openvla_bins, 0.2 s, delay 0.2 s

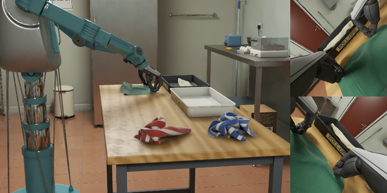R 42 -36 2182, -1 98 21, 96 -5 26, 0, tips 13 44 124, 21 52 126, 4 54 126. L 2 -73 2355, 2 98 21, -100 2 2, 0, tips 16 -45 123, 21 -55 126, 4 -51 123. Base. Camera 437, -1 -98 -21

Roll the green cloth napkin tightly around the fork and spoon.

127 125 128 129 128 129 0 129 136 126 128 122 126 129 126 127 127 123 127 124 128 126 0 128 128 128 128 128 128 128 128 128 128 128 128
